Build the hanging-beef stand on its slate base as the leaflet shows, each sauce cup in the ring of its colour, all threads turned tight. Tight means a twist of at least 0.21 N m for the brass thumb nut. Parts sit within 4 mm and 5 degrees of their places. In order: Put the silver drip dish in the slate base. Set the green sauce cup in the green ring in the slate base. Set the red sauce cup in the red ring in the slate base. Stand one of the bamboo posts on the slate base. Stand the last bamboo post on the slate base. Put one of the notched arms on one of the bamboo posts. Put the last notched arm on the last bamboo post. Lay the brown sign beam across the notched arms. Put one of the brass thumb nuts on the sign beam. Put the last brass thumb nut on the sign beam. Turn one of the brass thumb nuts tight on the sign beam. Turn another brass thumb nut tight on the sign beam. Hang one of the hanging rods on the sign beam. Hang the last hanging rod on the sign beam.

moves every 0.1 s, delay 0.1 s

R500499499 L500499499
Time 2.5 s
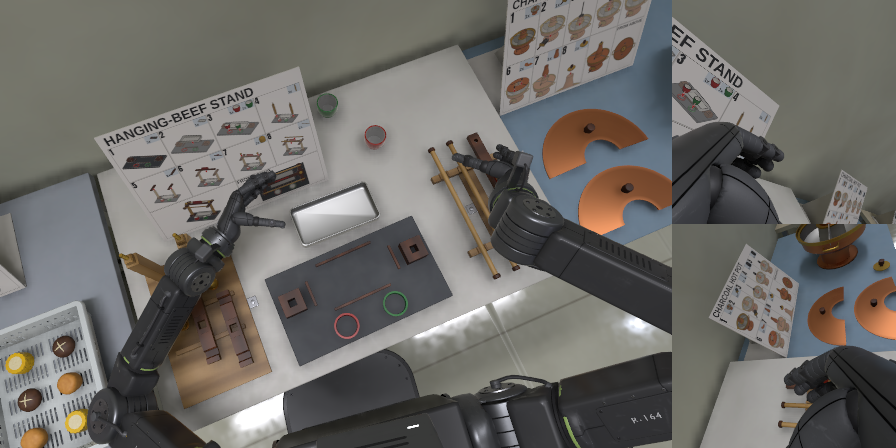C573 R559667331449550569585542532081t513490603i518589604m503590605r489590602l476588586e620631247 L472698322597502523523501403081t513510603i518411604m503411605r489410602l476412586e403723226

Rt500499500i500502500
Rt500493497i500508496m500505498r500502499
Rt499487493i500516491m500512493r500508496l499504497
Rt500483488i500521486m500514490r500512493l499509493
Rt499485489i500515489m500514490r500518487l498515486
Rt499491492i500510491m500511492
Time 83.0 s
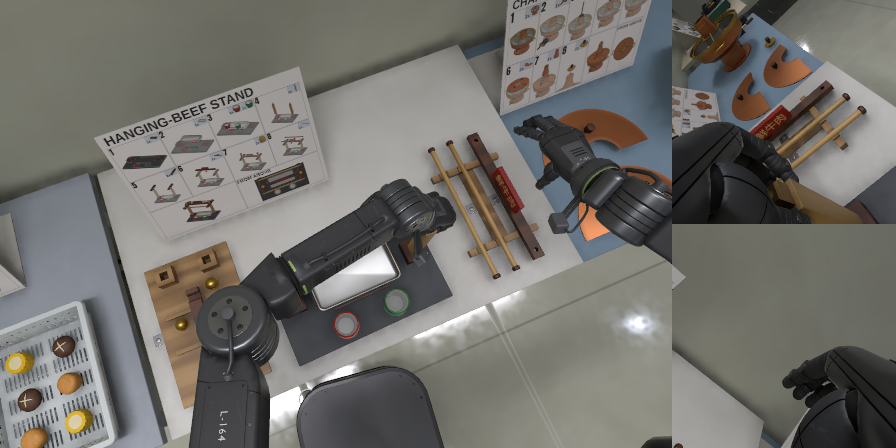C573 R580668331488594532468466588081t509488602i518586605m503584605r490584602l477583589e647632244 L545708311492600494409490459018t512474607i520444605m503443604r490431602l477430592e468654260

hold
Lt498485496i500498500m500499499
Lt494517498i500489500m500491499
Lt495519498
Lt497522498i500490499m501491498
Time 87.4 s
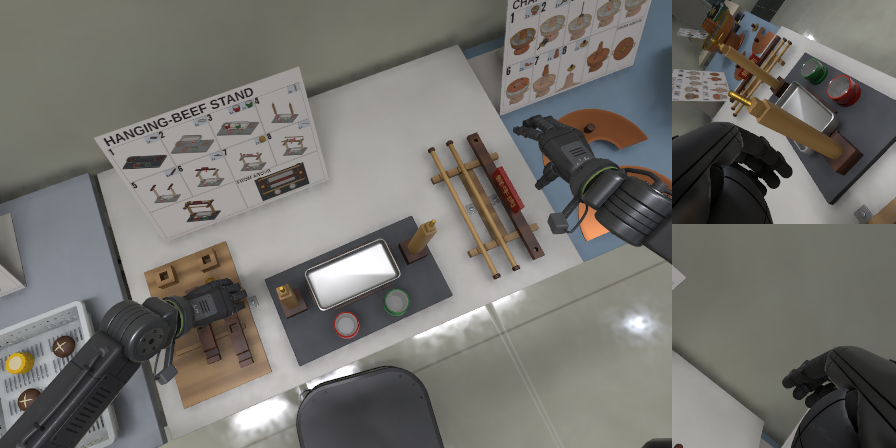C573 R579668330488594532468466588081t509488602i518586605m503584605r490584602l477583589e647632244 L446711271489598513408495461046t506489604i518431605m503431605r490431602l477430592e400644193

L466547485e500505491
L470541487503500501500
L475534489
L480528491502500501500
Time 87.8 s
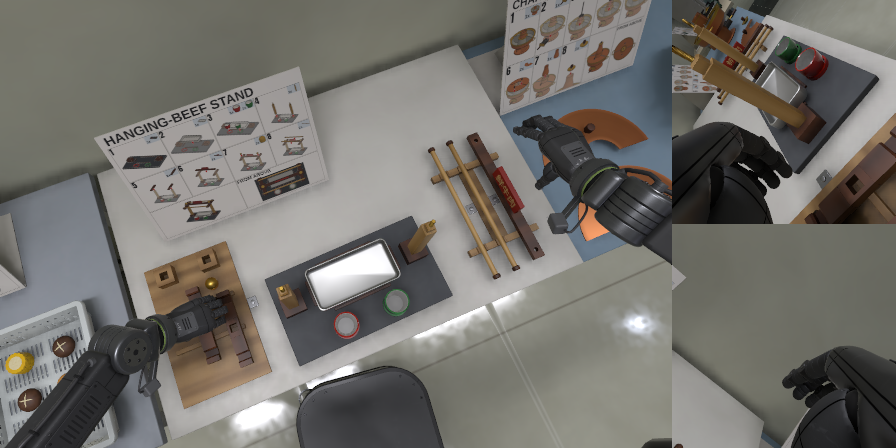C573 R579668330488594532468466588081t509488602i518586605m503584605r490584602l477583589e647632244 L435726267489598516408496462046t506489604i518431605m503431605r490431602l477430592e400646191

L485522493
L490514495
hold
hold
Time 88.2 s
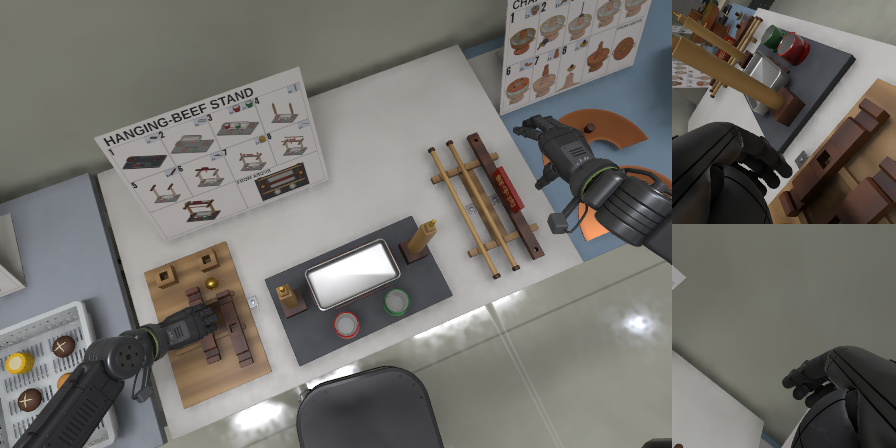C573 R579668330488594532468466588081t509488602i518586605m503584605r490584602l477583589e647632244 L430733265488598517408495462046t506489604i518431605m503431605r490431602l477430592e400648190

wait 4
L501499499
L501499500
hold
hold
L499509502t507498501i500501500r500502500l500501500
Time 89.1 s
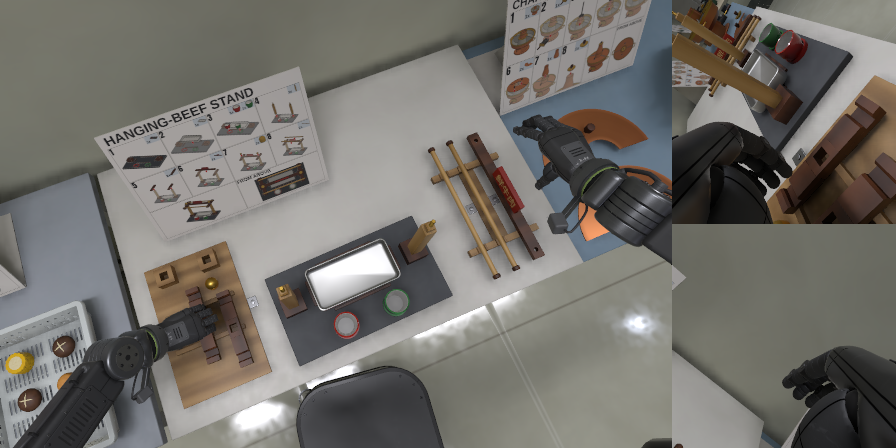C573 R579668330488594532468466588081t509488602i518586605m503584605r490584602l477583589e647632244 L430734265488598517408495462046t506489604i518431605m503431605r490431602l477430592e400648191

L498519504t507491500i499505500m500502500
L496529506t506498500i500501500m500501500r500501500
L495535507500500501500t503490499i500506500m500503500
L496536506t501504500i500499500m500501500
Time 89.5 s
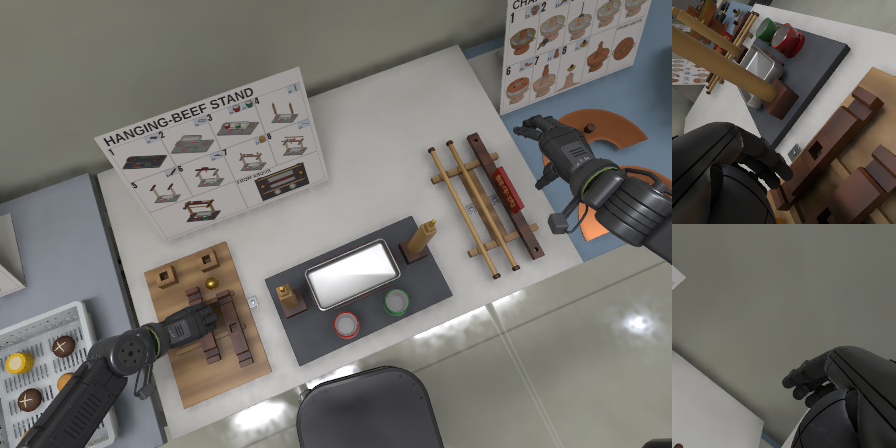C573 R579668330488594532468466588081t509488602i518586605m503584605r490584602l477583589e647632244 L429740266488598517408495462039t512484604i518434605m503432605r490433602l477431592e402653194

L497533504
L498526503i500498500
L498519501
L499511500
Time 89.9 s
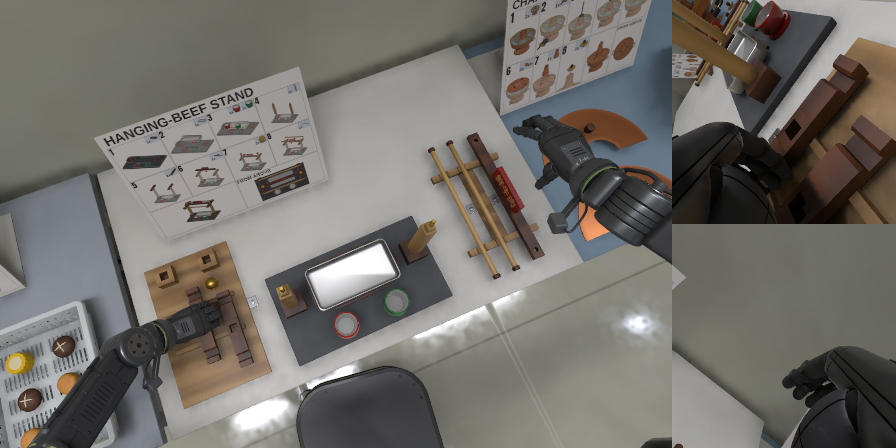C573 R579668331488594532468466588081t509488602i518586605m503584605r490584602l477583589e647632244 L428750268487598517408495462041t513487604i518434605m503433605r490433602l477431592e404659198

L500505500
hold
hold
hold
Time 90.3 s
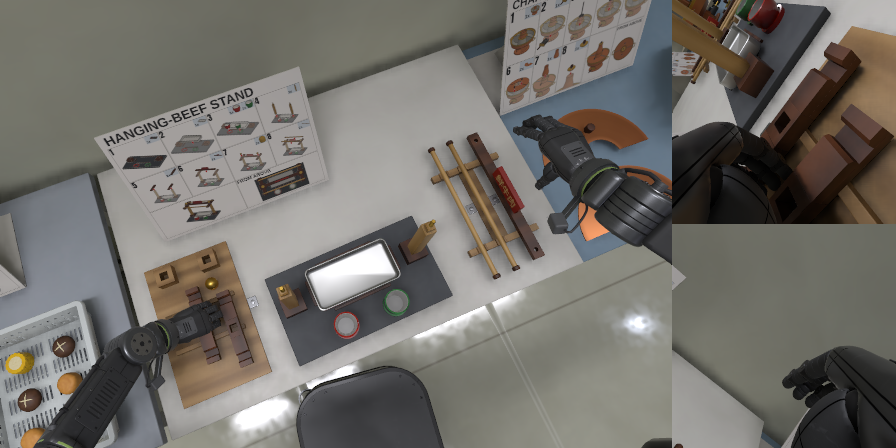C573 R579668330488594532468466588081t509488602i518586605m503584605r490584602l477583589e647632244 L428753268487598517408494462042t513488604i518434605m503433605r490433602l477431592e405660198

Lt500495500i500505500m500506500
Lt502482500i501507501m499507502
Lt502479499i501513498m500512498
Lt502479498i500514497m500513496
Lt502477495i499515496m501515494
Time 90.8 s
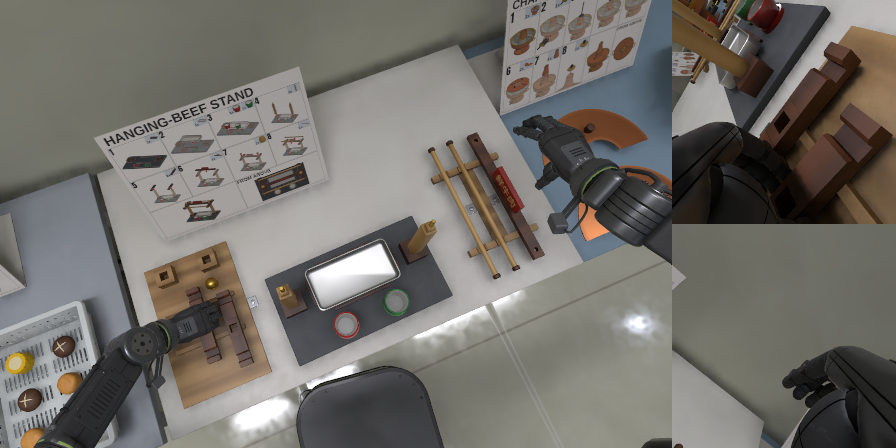C573 R579668330488594532468466588081t509488602i518586605m503584605r490584602l477583589e647632244 L428753268487598517408494462024t514477605i519440606m503440606r490433602l477431592e405660198

Lt502473492i499515496m501514494
Lt501470491m501514494
Lt500470491
Lt499470490i499515495
Lt498469490
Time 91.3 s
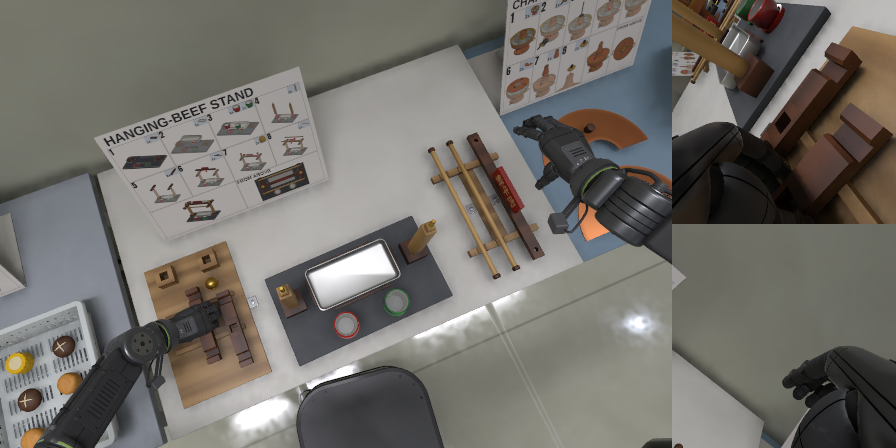C573 R579668330488594532468466588081t509488602i518586605m503584605r490584602l477583589e647632244 L428752268487598517408494461022t514477607i519442605m503442605r490433602l477431592e405660198

hold
hold
L500493499
L500485499
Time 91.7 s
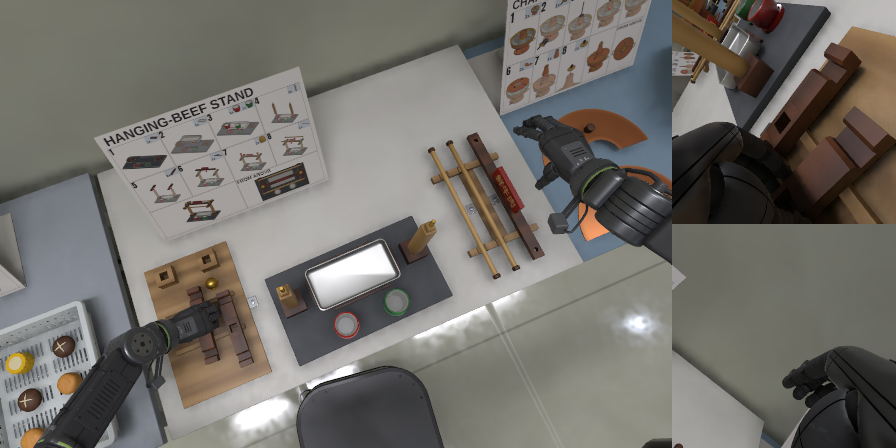C573 R579668330488594532468466588081t509488602i518586605m503584605r490584602l477583589e647632244 L428752268487598517408494461022t511477607i519443605m503442605r490433602l477431592e405660198

L500473499
L502464500e491477493
L506453500500499500500
L510445501
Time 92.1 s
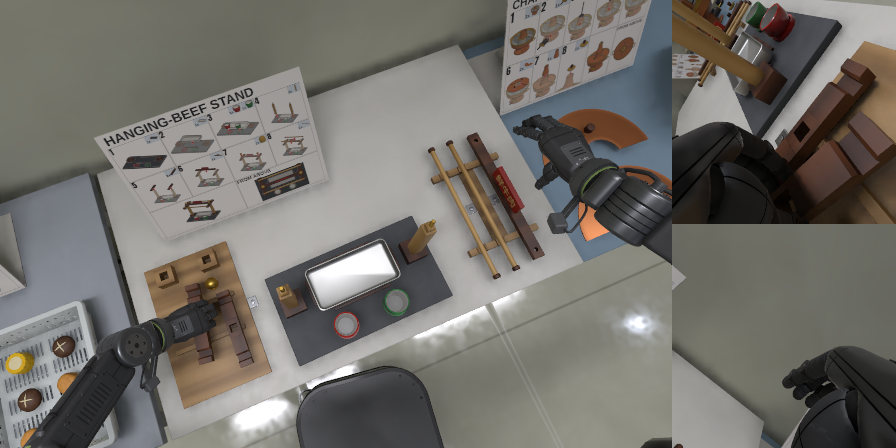C573 R579668330488594532468466588081t509488602i518586605m503584605r490584602l477583589e647632244 L428742269487598517408494461022t510477607i519443605m503441605r490433602l477431592e402653196

L513439501500498501500
L515436502500498501500
L517435503499497501500
L517434503
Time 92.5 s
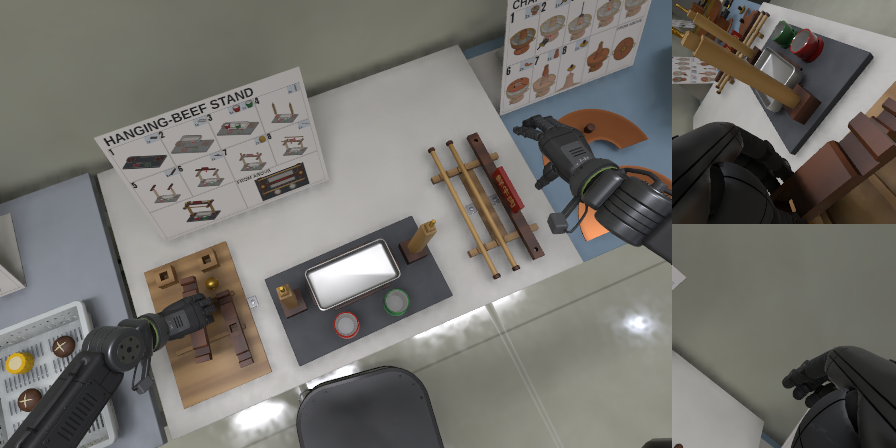C573 R579668330488594532468466588081t509488602i518586605m503584605r490584602l477583589e647632244 L432724269485597517409493460022t510477607i519443605m503441605r490433602l477431592e400646192

L517434503499497501500
L518434503
L522436504499497501500
L528439505499497501500
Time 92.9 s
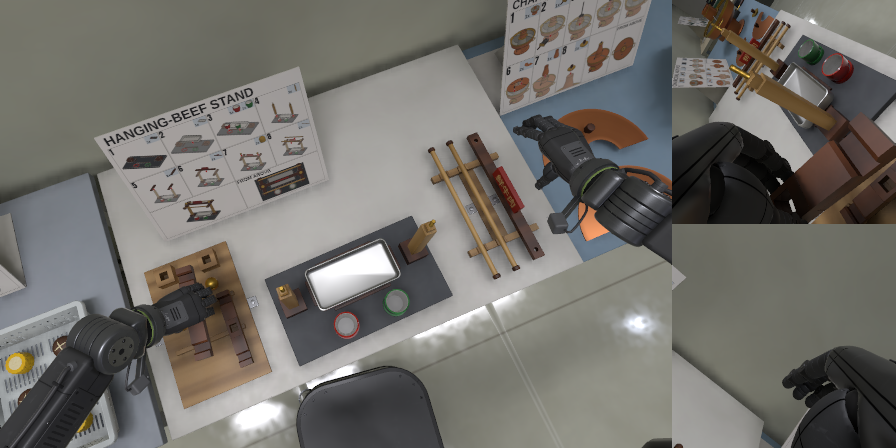C573 R579668330488594532468466588081t509488602i518586605m503584605r490584602l477583589e647632244 L438700271484597515410492457022t510477607i519443605m503441605r490433602l477431592e398639189

L538448507499497502500e501491522
L548458509499497502500
L556472512
L560484512499498501500
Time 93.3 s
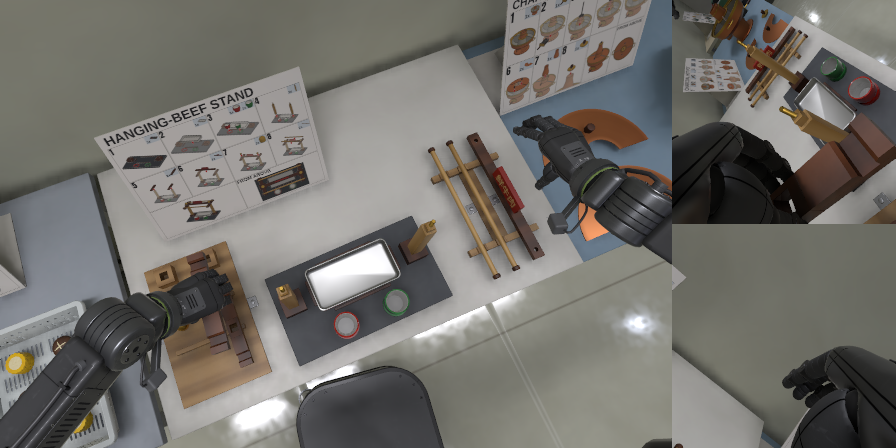C573 R579668330488594532468466588081t509488602i518586605m503584605r490584602l477583589e647632244 L450687273481597514412489454022t510477607i519443605m503441605r490433602l477431592e399637194

L558494512499498501500
L553500511500497501500
L546505509
L538509507500498500500e515507535
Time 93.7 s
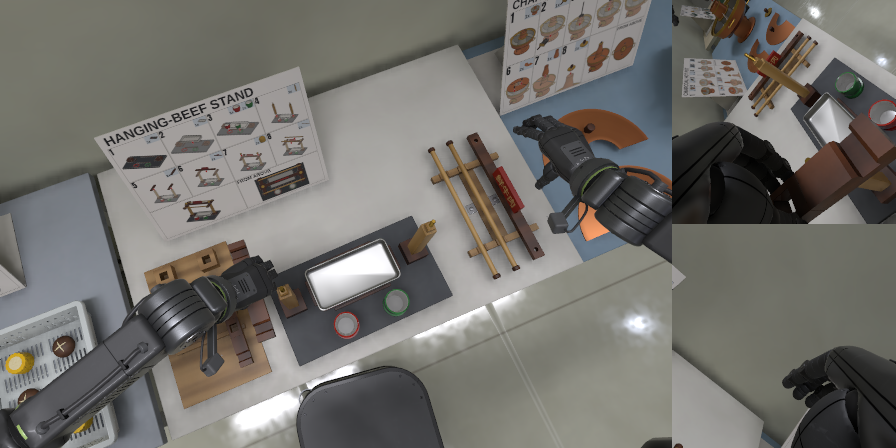C573 R579668331488594532468466588081t509488602i518586605m503584605r490584602l477583589e647632244 L468685278479597512413487452022t510477607i519443605m503441605r490433602l477431592e402639210

L526513504
L515515502
L507512500
hold
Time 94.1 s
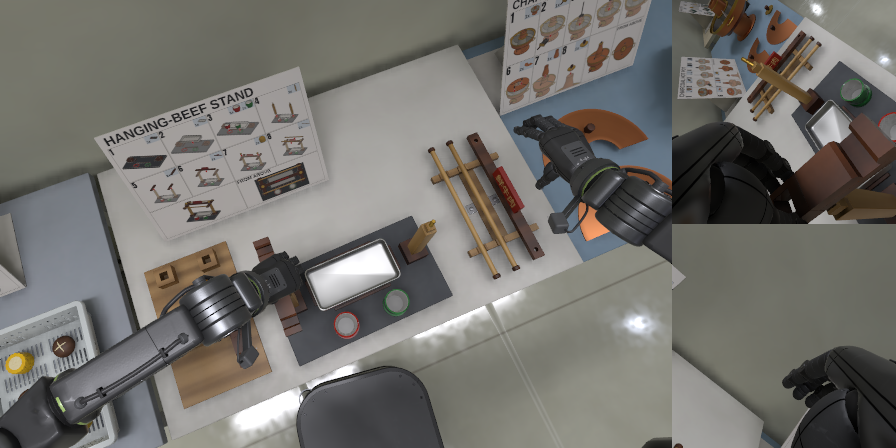C573 R580668331488594532468466588081t509488602i518586605m503584605r490584602l477583589e647632244 L477689280479597511414487450022t509477607i519443605m503441605r490433602l477431592e406642220

hold
hold
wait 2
L500501498501497500500
L500503498501495500500
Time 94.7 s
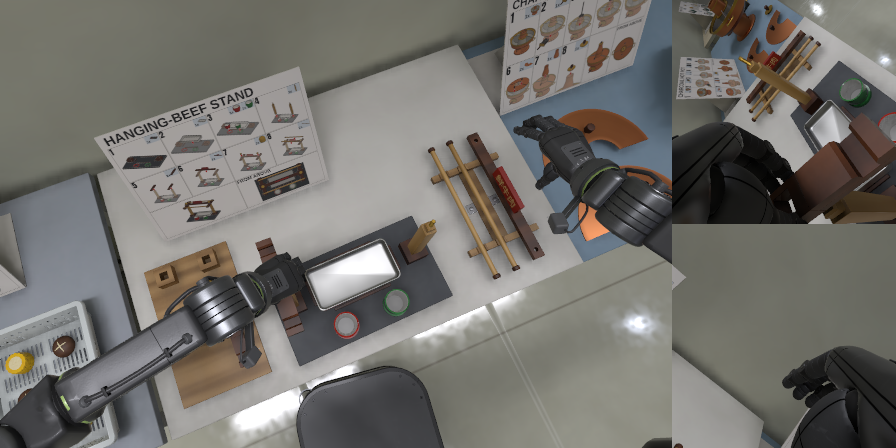C573 R580668331488594532468466588081t509488602i518586605m503584605r490584602l477583589e647632244 L477690280479597511414487450022t509477607i519443605m503441605r490433602l477431592e406642220

L501505498501495500500
L500506498501496500500
L500507499
L500507499
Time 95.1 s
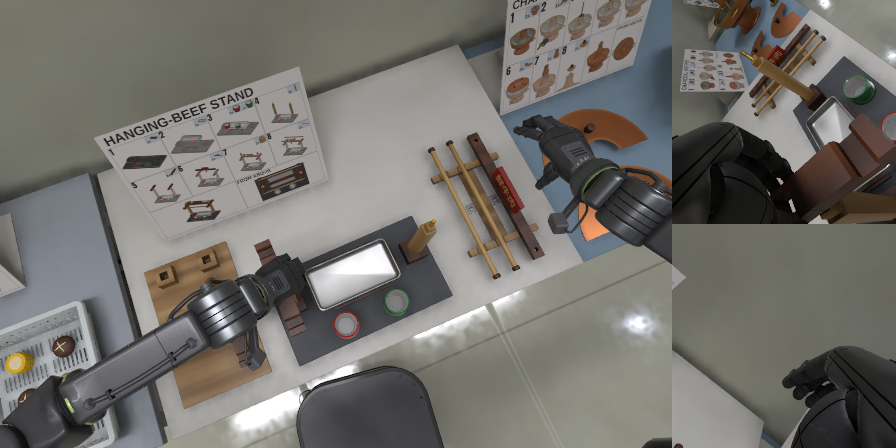C573 R579668330488594532468466588081t509488602i518586605m503584605r490584602l477583589e647632244 L477691280479597511417488446022t509477607i519443605m503441605r490433602l477431592e407643220

L500507499
L500506499
L499506499
L499506499
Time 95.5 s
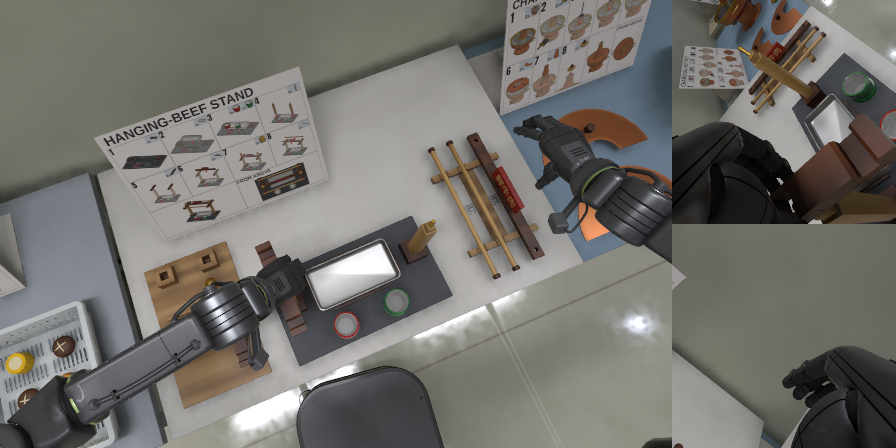C573 R579668331488594532468466588081t509488602i518586605m503584605r490584602l477583589e647632244 L477694280478597511417488445022t509477607i519443605m503441605r490433602l477431592e407645219

L499507498
L500507498
L500507498
L500506499
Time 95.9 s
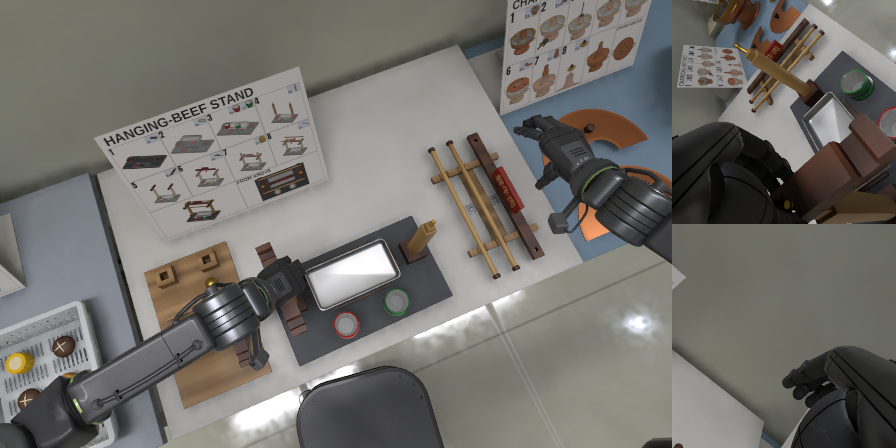C573 R579668331488594532468466588081t509488602i518586605m503584605r490584602l477583589e647632244 L477697280478597511417488445022t509477607i519443605m503441605r490433602l477431592e407646219

L500506499
L500506499
L500506498
L499507498
